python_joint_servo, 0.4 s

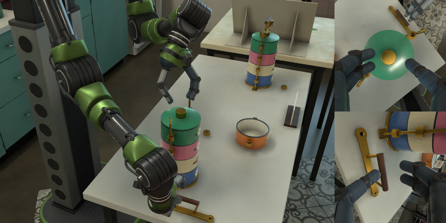R joints 24 24 56 9 -85 -118, 549 -310 92, -4 77 -64, -3 64 77, 29, tips 0 -24 145, 12 23 146, -12 22 146. L joints -34 20 100 43 -104 92, 486 -151 306, 24 -21 -95, -67 -74 -1, 46, tips 0 32 145, 12 -31 146, -12 -31 146. Torso joints 712. Base. Camera 845 -969 842, -37 75 -55, 90 44 0
right.servo_j([0.424, 0.424, 0.972, 0.156, -1.478, -2.064])
right.gripper.move(0.029)
right.move_thumb(0.000, -0.024, 0.145)
right.move_index(0.012, 0.023, 0.146)
right.move_middle(-0.012, 0.022, 0.146)
left.servo_j([-0.599, 0.357, 1.751, 0.752, -1.812, 1.609])
left.gripper.move(0.046)
left.move_thumb(0.000, 0.032, 0.145)
left.move_index(0.012, -0.031, 0.146)
left.move_middle(-0.012, -0.031, 0.146)
torso.move(0.712)
base.move(0.000, 0.000, 0.000)

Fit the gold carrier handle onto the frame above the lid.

right.servo_j([0.394, 0.443, 0.836, 0.161, -1.351, -2.063])
